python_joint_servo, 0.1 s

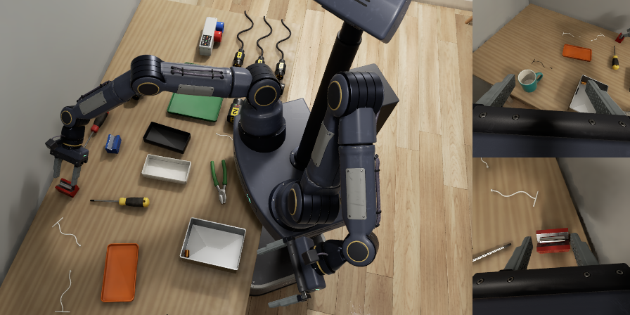R joints 5 72 -24 51 59 47 82, 729 -219 69, 45 50 -74, 74 -68 0, 59. L joints 73 -37 -7 138 52 68 67, 249 348 359, 80 -11 -58, -14 -99 -1, 110. Torso joints 578. Base. Camera 415 501 1290, -18 -44 -88, -95 32 4
right.servo_j([0.091, 1.258, -0.426, 0.882, 1.028, 0.817, 1.424])
right.gripper.move(0.059)
left.servo_j([1.272, -0.642, -0.117, 2.407, 0.902, 1.180, 1.161])
left.gripper.move(0.110)
torso.move(0.578)
base.move(0.000, 0.000, 0.000)

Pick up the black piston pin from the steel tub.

right.servo_j([0.042, 1.120, -0.441, 1.048, 1.032, 0.814, 1.393])
left.servo_j([1.272, -0.641, -0.118, 2.408, 0.902, 1.181, 1.160])
